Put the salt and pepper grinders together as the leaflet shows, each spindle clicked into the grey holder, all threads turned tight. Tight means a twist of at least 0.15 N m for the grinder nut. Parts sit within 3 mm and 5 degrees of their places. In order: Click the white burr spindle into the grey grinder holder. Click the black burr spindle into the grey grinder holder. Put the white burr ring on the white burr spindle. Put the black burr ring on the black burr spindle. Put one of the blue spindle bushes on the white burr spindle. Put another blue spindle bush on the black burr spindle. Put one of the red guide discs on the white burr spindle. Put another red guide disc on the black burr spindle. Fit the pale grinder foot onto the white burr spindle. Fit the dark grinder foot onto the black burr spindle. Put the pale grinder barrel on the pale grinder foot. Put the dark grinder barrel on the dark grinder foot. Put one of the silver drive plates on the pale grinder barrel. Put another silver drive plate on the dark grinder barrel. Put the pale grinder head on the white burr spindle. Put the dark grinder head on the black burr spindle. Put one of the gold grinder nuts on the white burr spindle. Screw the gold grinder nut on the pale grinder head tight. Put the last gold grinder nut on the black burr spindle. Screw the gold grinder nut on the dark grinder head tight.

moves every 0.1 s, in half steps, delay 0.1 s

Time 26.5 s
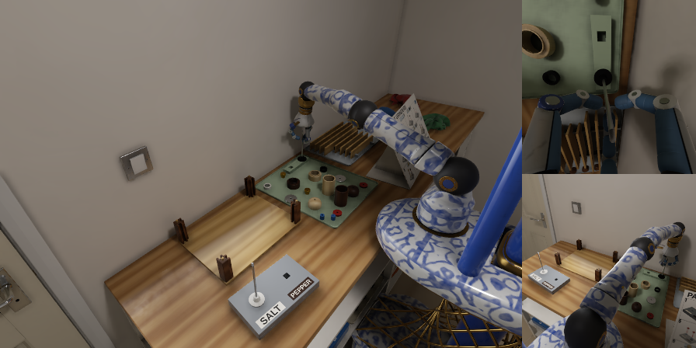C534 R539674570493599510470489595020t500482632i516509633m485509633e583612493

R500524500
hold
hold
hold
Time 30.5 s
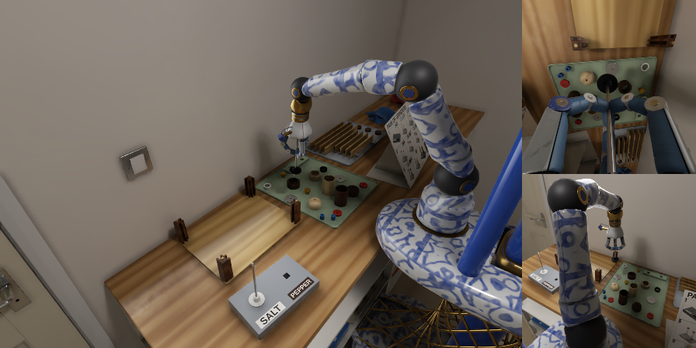C534 R524641480494599510475489596001t500491632i507504632m493504632e592561426

R480512390
R480518390
R480522390498502501500
R482524392
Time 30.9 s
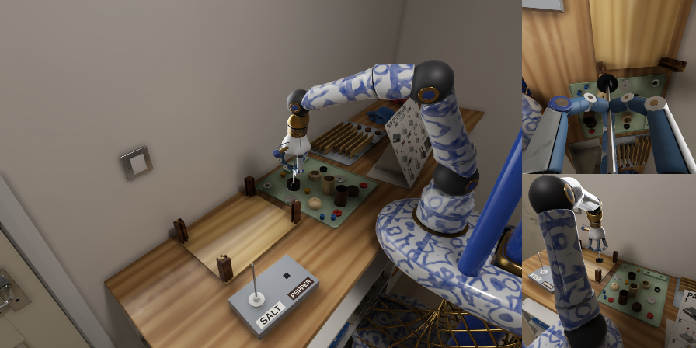C534 R520644457494599510477489597001t500491632i507504632m493504632e595560418

R482528392500502500500e497510452
R482530392500502500500e493514450
R482534392e493518453
R482536396498502501500e489520456
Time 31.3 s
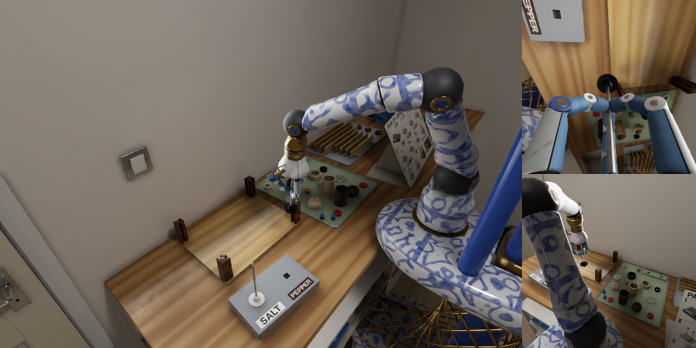C534 R517650437495599510478489597001t500491632i507504632m493504632e594562410

R482538396
R484542398498502501500
R483548400
R484552405500502500500
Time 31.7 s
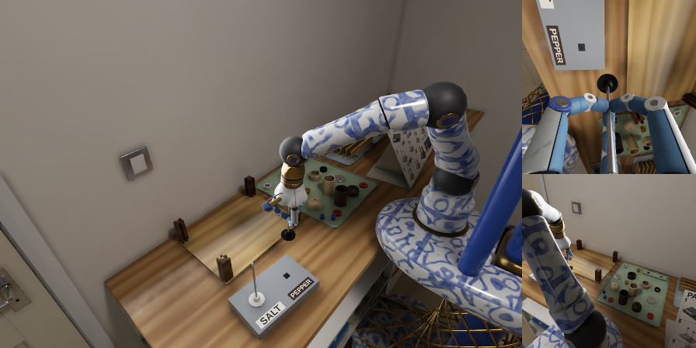C534 R513659412494599510480489597001t500491632i507504632m493504632e591568398

R486548421
R490540440498502501500
R496522468
hold
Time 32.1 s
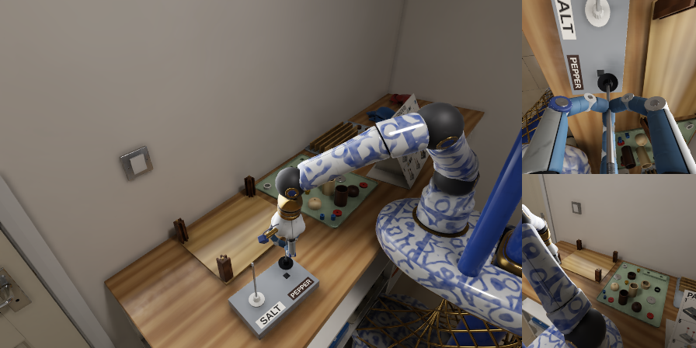C534 R510669397495599510481489598001t500491632i507504632m493504632e588574392

R500498500
Ri487490488m514492488
hold
hold
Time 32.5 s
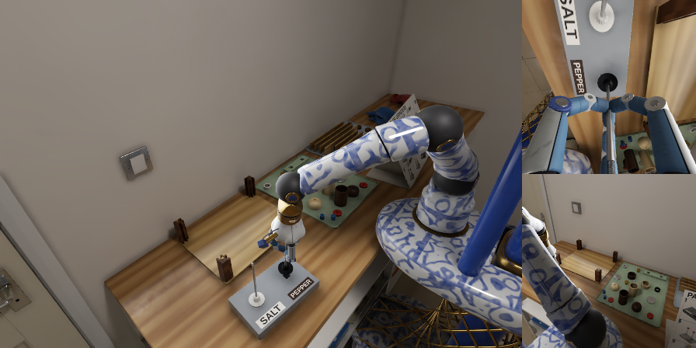C534 R510669397494599509481490598001t500491632i507504632m493504632e588574392

hold
R500494500496500498500
R500492500493498498500
R500492500492498496500
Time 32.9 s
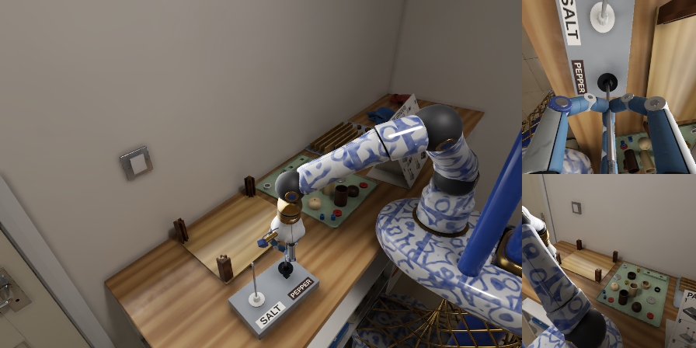C534 R510668397495600507481492598001t500491632i507504632m493503632e587574393

R502496499493500498500
R500498497494500499500
hold
hold
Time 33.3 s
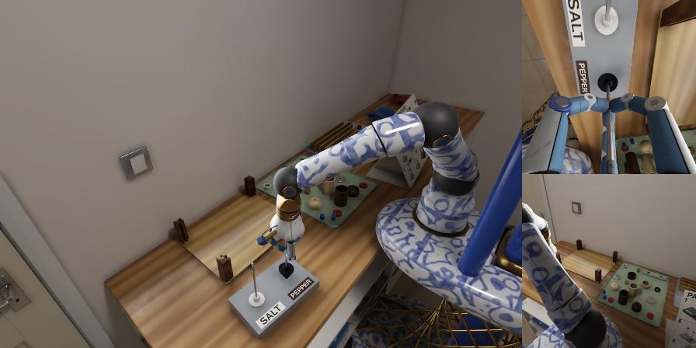C534 R510667396496600503480496598001t500491632i507504632m493503632e587573394

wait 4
R501502502t500516487i481487480m520489480
R501506502500502500500t500517485i479486477m522488477
R503510500
R502510499
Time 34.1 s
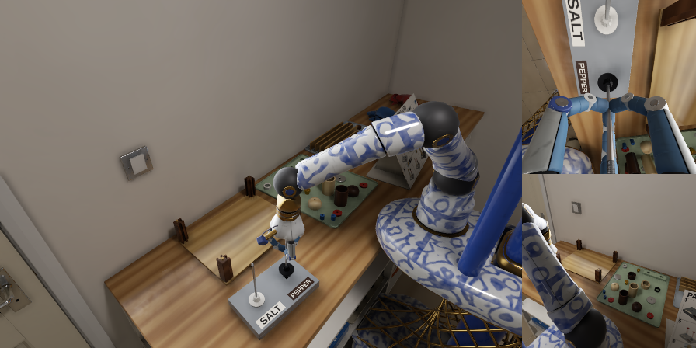C534 R510668396496600503481496598001t500491632i507504632m493504632e586574394

R500510500
R500512500
R500512500
R500510500
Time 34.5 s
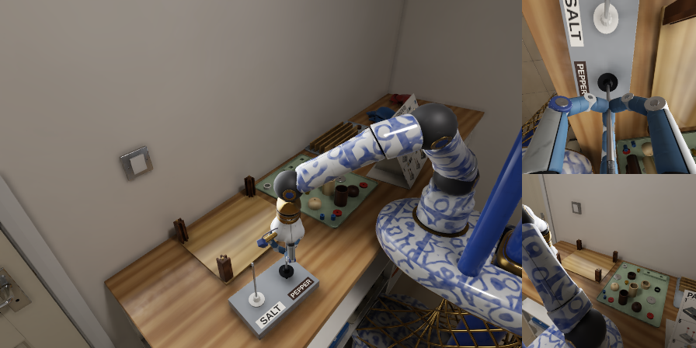C534 R510671396496600503481496598001t500491632i507504632m493504632e586574394

R500510500
R500512500
R501512502
R501510502
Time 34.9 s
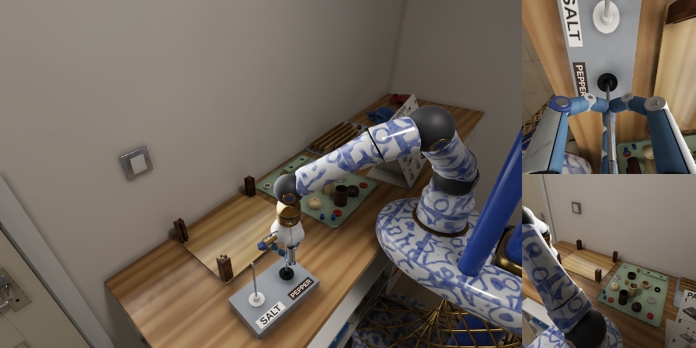C534 R510673396497600503481496598001t500491632i507504632m493504632e585575394

R500510500
R500510500
R500510500
hold
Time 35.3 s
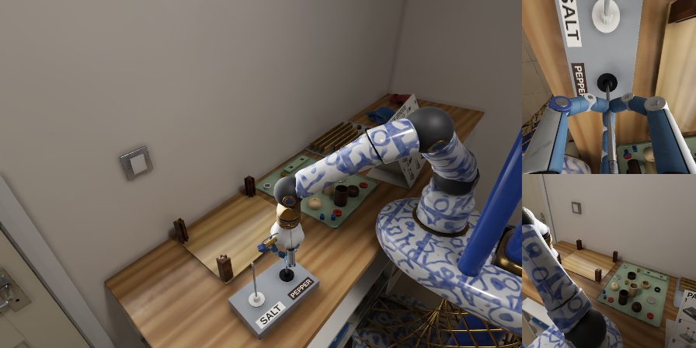C534 R510675396496600503481496598001t500491632i507504632m493504632e584576394

R500500500
hold
hold
hold
